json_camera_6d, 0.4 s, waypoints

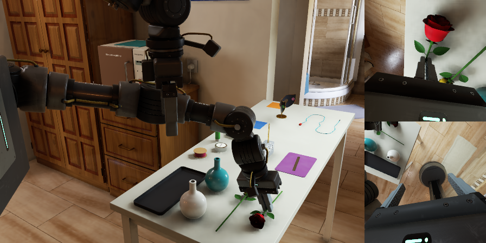R -26 -7 656, 3 93 36, 12 35 -93, 110. L 250 249 989, 36 84 41, -81 6 58, 4. Camera 613, -3 -93 -36
{"right": {"position": [-0.026, -0.007, 0.656], "rotation": [0.992, -0.070, 0.101, 0.119, 0.350, -0.929], "gripper": 0.110}, "left": {"position": [0.250, 0.249, 0.989], "rotation": [-0.464, 0.544, -0.699, -0.810, 0.059, 0.583], "gripper": 0.004}}

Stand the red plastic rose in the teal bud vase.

{"right": {"position": [-0.026, -0.007, 0.656], "rotation": [0.992, -0.070, 0.101, 0.119, 0.350, -0.929], "gripper": 0.110}, "left": {"position": [0.250, 0.243, 0.987], "rotation": [-0.459, 0.544, -0.702, -0.811, 0.065, 0.581], "gripper": 0.000}}
